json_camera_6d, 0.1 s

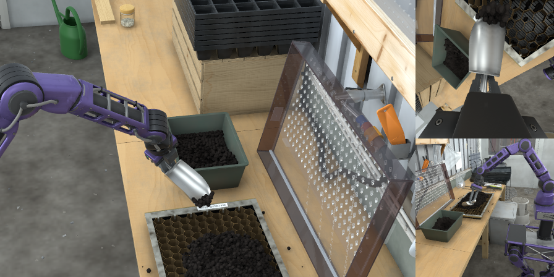R -105 74 1840, 10 42 90, -66 70 -26, 17. Camera 1320, 3 -80 -59
{"arm": {"position": [-0.105, 0.074, 1.840], "rotation": [0.744, 0.572, -0.346, -0.662, 0.704, -0.259], "gripper": 0.017}}

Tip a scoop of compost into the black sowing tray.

{"arm": {"position": [-0.095, 0.082, 1.809], "rotation": [0.684, 0.716, -0.142, -0.729, 0.665, -0.161], "gripper": 0.000}}
